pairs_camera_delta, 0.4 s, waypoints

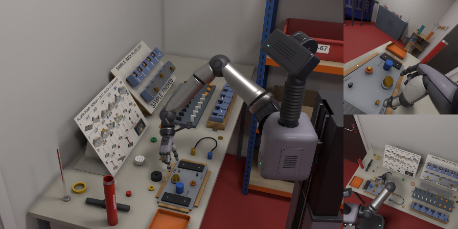R 5 202 1652, 28 88 38, -39 46 -80, 45, tips 13 -1 105, 13 78 105, 5 36 62, -8 33 55. Base. Camera 1126, 0 -85 -53

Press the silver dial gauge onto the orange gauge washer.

position x=-97 y=-35 z=+55 rotation rx=+5.7 ry=-5.4 rz=+9.6 grip=-6 thumb thumb_x=-1 thumb_y=+6 thumb_z=+0 index index_x=+0 index_y=-6 index_z=+0 middle middle_x=+0 middle_y=+1 middle_z=-1 ring ring_x=+0 ring_y=+0 ring_z=-1 | base forward=+0 left=+0 turn_left=+0.0
